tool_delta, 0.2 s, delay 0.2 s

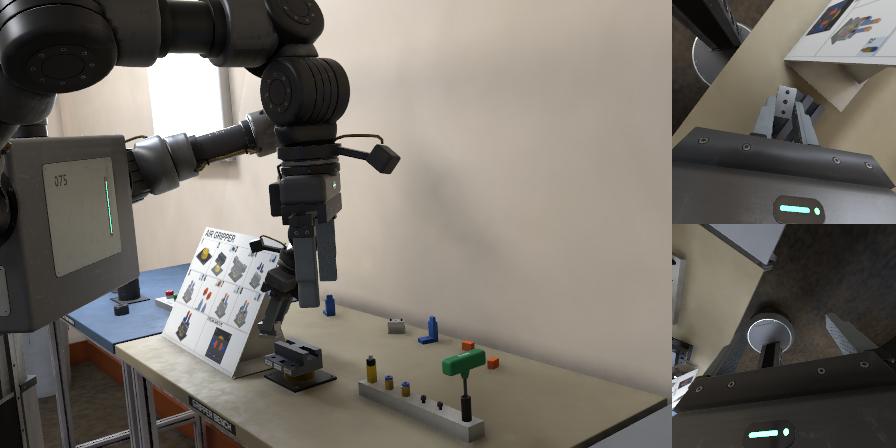R -30 168 757, 0 100 0, -15 0 -99, 110. L -150 369 1337, -41 88 22, 48 1 88, 24. Base. Camera 500, -1 14 99, 100 7 0

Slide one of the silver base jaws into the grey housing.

R500500500 L528566527478500540477 B500500500
